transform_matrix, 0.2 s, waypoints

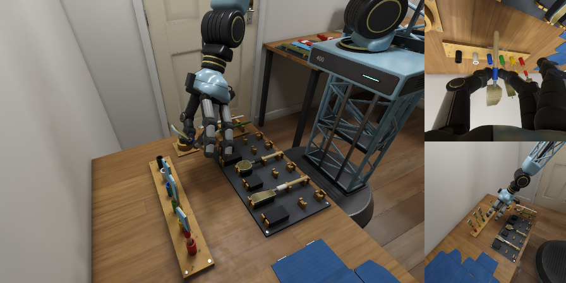R 746 119 150, 47 35 -81, -32 92 21, 6, tips 0 -16 175, 30 95 176, 0 13 178, -30 94 177. Camera 861 539 495, -28 -72 -64, -92 40 -4
matrix: -0.819 -0.324 0.473 0.746 -0.162 0.922 0.351 0.119 -0.550 0.211 -0.808 0.150; gripper: 0.006; thumb: 0.000 -0.016 0.175; index: 0.030 0.095 0.176; middle: 0.000 0.013 0.178; ring: -0.030 0.094 0.177

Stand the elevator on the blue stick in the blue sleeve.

matrix: -0.709 -0.365 0.604 0.771 -0.160 0.917 0.366 0.131 -0.687 0.162 -0.708 0.158; gripper: 0.000; thumb: 0.000 0.005 0.164; index: 0.030 0.094 0.177; middle: 0.000 -0.021 0.158
